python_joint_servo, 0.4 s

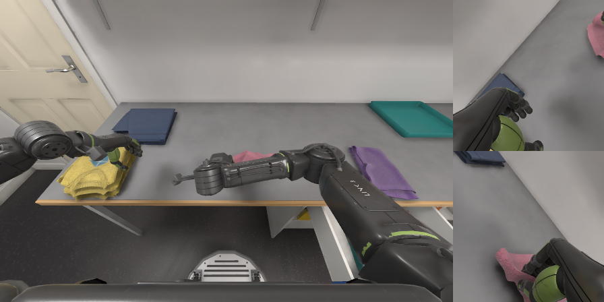R joints 70 9 -93 111 24 -110 90, 423 20 860, 15 -21 -97, 99 1 15, 0, tips 16 34 124, 22 49 125, 4 45 124, -13 48 122, -28 49 110. L joints 57 87 -59 123 75 -53 20, 423 332 936, 2 -1 -100, -94 34 -2, 47, tips 15 -16 124, 21 -78 126, 4 -78 125, -13 -78 122, -28 -80 110. Torso joints 388. Base. Head 0 49. Camera 100 3 1354, 66 0 -75, 0 -100 0
right.servo_j([1.217, 0.149, -1.627, 1.945, 0.426, -1.914, 1.577])
right.gripper.move(0.000)
right.move_thumb(0.016, 0.034, 0.124)
right.move_index(0.022, 0.049, 0.125)
right.move_middle(0.004, 0.045, 0.124)
right.move_ring(-0.013, 0.048, 0.122)
right.move_little(-0.028, 0.049, 0.110)
left.servo_j([0.988, 1.511, -1.022, 2.140, 1.315, -0.926, 0.345])
left.gripper.move(0.047)
left.move_thumb(0.015, -0.016, 0.124)
left.move_index(0.021, -0.078, 0.126)
left.move_middle(0.004, -0.078, 0.125)
left.move_ring(-0.013, -0.078, 0.122)
left.move_little(-0.028, -0.080, 0.110)
torso.move(0.388)
base.move(0.000, 0.000, 0.000)
head.move(-0.001, 0.849)

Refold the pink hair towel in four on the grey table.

right.servo_j([1.173, 0.103, -1.645, 1.909, 0.411, -1.896, 1.615])
right.move_thumb(0.021, 0.074, 0.101)
right.move_index(0.018, 0.024, 0.111)
right.move_middle(0.005, 0.035, 0.118)
right.move_ring(-0.013, 0.047, 0.122)
left.move_ring(-0.013, -0.078, 0.121)
head.move(0.001, 0.849)
